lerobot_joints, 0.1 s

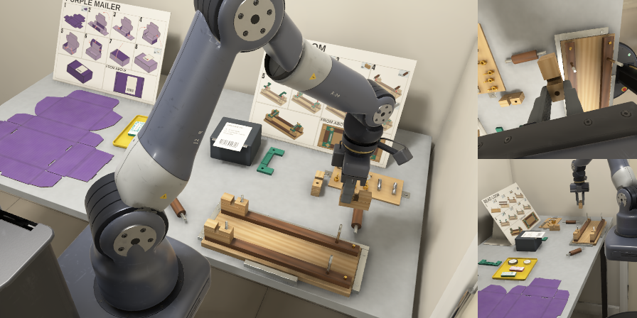R joints 43 36 88 0 56 37, 391 -310 150, 0 0 -100, -99 -16 0, 22. Torso joints 539. Base. Camera -317 -341 789, 72 28 -64, 38 -92 2
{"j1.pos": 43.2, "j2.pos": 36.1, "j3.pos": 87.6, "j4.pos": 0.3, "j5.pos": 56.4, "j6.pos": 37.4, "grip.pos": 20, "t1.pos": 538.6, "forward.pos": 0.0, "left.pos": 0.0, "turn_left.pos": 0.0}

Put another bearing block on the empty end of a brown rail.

{"j1.pos": 47.4, "j2.pos": 36.1, "j3.pos": 89.5, "j4.pos": -0.2, "j5.pos": 54.7, "j6.pos": 40.5, "grip.pos": 0, "t1.pos": 538.6, "forward.pos": 0.0, "left.pos": 0.1, "turn_left.pos": 0.0}
